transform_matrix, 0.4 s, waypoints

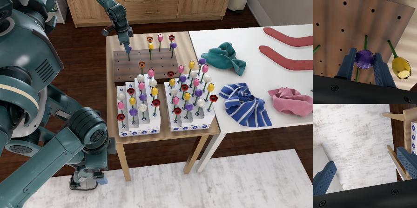R 315 -363 318, 0 0 -100, 0 100 0, 110. L 399 297 136, 14 0 -99, -2 100 -1, 31. Base. Camera 418 -599 945, 9 55 -83, 99 -11 3
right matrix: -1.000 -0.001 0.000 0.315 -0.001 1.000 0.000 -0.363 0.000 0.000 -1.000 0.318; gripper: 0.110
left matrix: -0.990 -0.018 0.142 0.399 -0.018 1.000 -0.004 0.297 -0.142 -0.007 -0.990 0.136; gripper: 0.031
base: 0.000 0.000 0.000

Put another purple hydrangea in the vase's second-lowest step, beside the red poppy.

left matrix: -0.990 -0.017 0.141 0.399 -0.018 1.000 -0.005 0.297 -0.141 -0.008 -0.990 0.155; gripper: 0.021
